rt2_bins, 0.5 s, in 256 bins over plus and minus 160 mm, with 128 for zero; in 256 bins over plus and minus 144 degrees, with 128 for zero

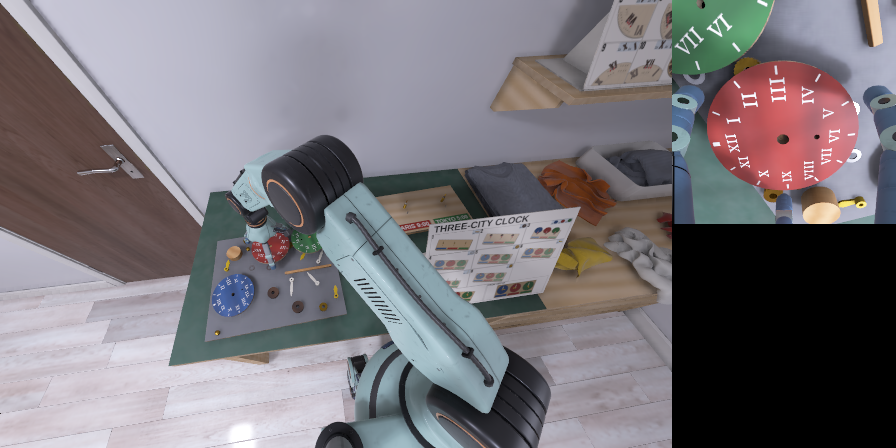R 447 383 42, 0 0 -100, -64 77 1, 142, tips 0 -82 147, 71 41 147, -71 41 147. Base. Head -7 56. Camera 40 201 733, 56 -7 -83, -13 -99 0

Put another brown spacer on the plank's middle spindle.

0 118 128 142 128 128 127 35 128 139 127 119 123 127 137 122 128 128 128 128 128 128
